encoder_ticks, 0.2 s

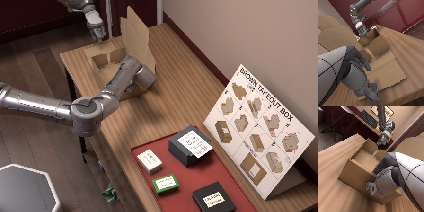R joints 66 54 -66 86 123 -53 -60, 670 -147 56, 1 22 -98, 3 98 22, 0, tips 18 43 131, 18 61 134, 7 49 68, -12 46 60. L joints 78 57 -118 64 8 58 60, 682 257 41, 1 -30 -95, -6 95 -30, 22, tips 15 -24 124, 17 -77 124, 7 -47 79, -11 -43 70. Torso joints 715. Base. Camera 162 -1462 1333, 32 64 -70, 89 -45 -1
2794,2658,1297,3026,3449,1450,1367,0,18,43,131,18,61,134,7,49,68,-12,46,60,2940,2698,700,2773,2138,2712,2730,22,15,-24,124,17,-77,124,7,-47,79,-11,-43,70,715,0,0,2048

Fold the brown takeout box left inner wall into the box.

2784,2643,1292,3009,3445,1452,1357,0,21,76,114,24,28,115,7,49,68,-12,46,60,2915,2675,704,2739,2145,2719,2716,29,14,-19,122,16,-83,123,7,-47,80,-10,-43,71,714,0,0,2048
